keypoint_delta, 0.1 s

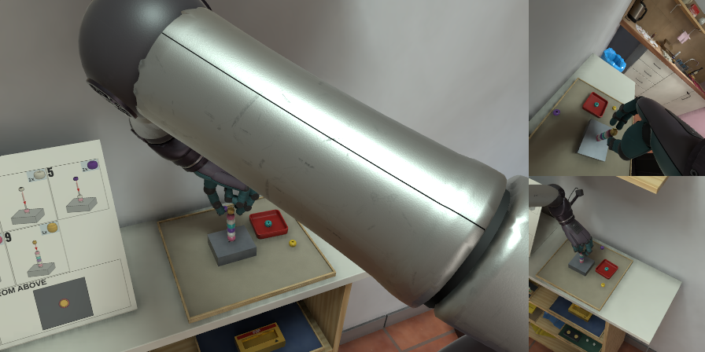R -52 512 625, 0 100 0, 97 0 25, 19, tips 14 29 124, 25 64 125, 7 64 125, -10 41 58, -22 40 52. Camera 630, 1 57 82, 100 -2 0

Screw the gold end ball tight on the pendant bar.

R500500501496500498504500501t500499500i499502500m500501500r500499503l500499503
